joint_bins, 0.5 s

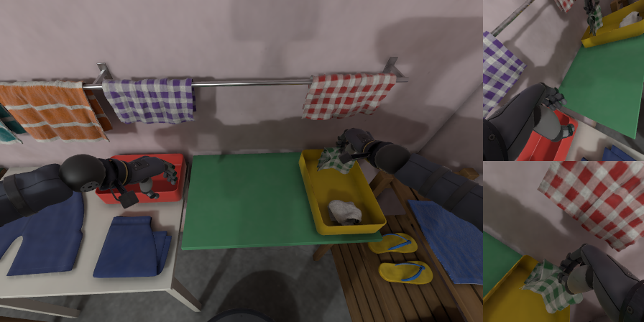R joints 41 59 -59 94 21 -32 55, 636 -338 980, 36 3 -93, 93 6 36, 0, tips 16 43 121, 21 58 125, 4 57 125, -13 53 122, -28 55 109. L joints 49 70 -70 122 55 -41 20, 469 220 1003, 7 -5 -100, -79 60 -9, 43, tips 15 -18 124, 21 -76 125, 3 -76 126, -12 -77 121, -27 -78 110. Torso joints 821. Base. Head 0 50. Camera 128 0 1528, 64 0 -77, 0 -100 0

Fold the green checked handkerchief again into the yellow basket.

126 125 130 123 124 131 131 0 128 128 128 128 128 128 128 128 128 128 128 128 128 128 128 128 128 128 128 128 128 128 116 128 128 128 128 128 128 128 128 128 128 128 128 128 128 128 128 128 128 128 128 128
